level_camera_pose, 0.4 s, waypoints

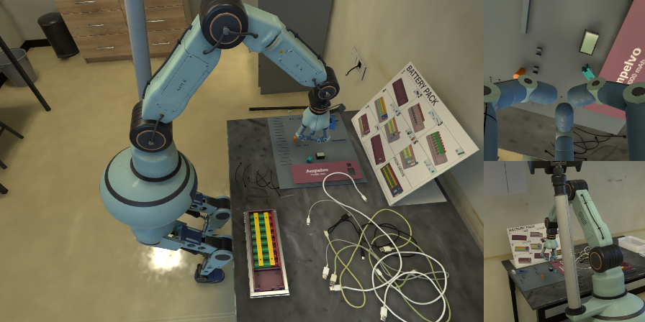R 212 778 742, 0 99 10, -20 10 -98, 11, tips 0 -16 131, 10 6 131, -11 6 131. Base. Camera 880, -4 77 64, 100 5 0
R553694435500599510480510402011t500500500i500500500m500500500 B500500500

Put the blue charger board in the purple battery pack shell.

R570699465501599515525514404013t500502502i503501502m498501502
